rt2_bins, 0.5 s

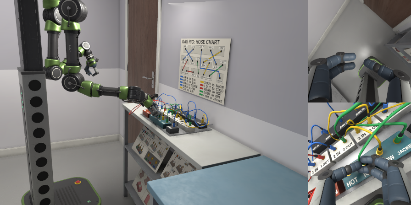R 529 -394 910, 66 -21 -73, -55 -79 -27, 0, tips 0 -4 128, 12 10 130, -12 1 129. L 358 342 1058, 11 33 -94, 48 -84 -24, 16, tips 0 17 130, 12 -16 131, -12 -16 130. Base. Camera -287 -1556 1334, 54 81 -24, 84 -55 3

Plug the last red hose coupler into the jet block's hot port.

0 128 127 126 128 128 128 255 128 132 124 128 124 125 128 124 125 128 128 128 128 128 128 222 128 128 128 128 128 128 128 128 128 128 128 128
